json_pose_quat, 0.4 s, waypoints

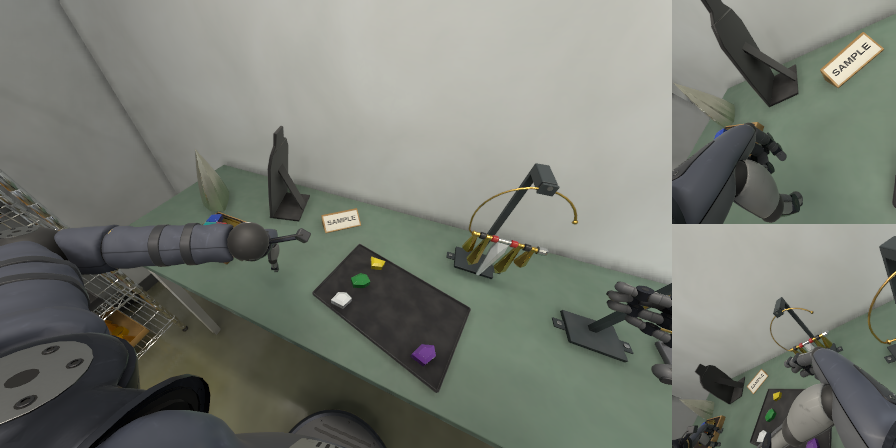R 334 -279 356, 20 94 -28, 95 -26 -16, 96, tips 15 -12 123, 21 106 124, 4 106 125, -13 107 122, -28 104 102. L 437 306 108, 0 0 -100, -86 -50 0, 28, tips 15 -17 125, 15 -77 125, 6 -44 74, -10 -40 66, -22 -39 59. Base. Camera 127 26 619, 68 22 -70, 31 -95 0
{"right": {"position": [0.334, -0.279, 0.356], "rotation": [0.414, -0.663, -0.448, -0.434], "gripper": 0.096, "thumb": [0.015, -0.012, 0.123], "index": [0.021, 0.106, 0.124], "middle": [0.004, 0.106, 0.125], "ring": [-0.013, 0.107, 0.122], "little": [-0.028, 0.104, 0.102]}, "left": {"position": [0.437, 0.306, 0.108], "rotation": [0.001, -0.867, 0.499, -0.001], "gripper": 0.028, "thumb": [0.015, -0.017, 0.125], "index": [0.015, -0.077, 0.125], "middle": [0.006, -0.044, 0.074], "ring": [-0.010, -0.040, 0.066], "little": [-0.022, -0.039, 0.059]}, "base": [0.000, 0.000, 0.000]}

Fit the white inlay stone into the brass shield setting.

{"right": {"position": [0.334, -0.279, 0.355]}, "left": {"position": [0.422, 0.193, 0.108], "rotation": [-0.001, -0.721, 0.693, -0.002], "gripper": 0.029, "thumb": [0.015, -0.016, 0.125], "index": [0.015, -0.076, 0.125], "middle": [0.006, -0.044, 0.075], "little": [-0.021, -0.039, 0.059]}}
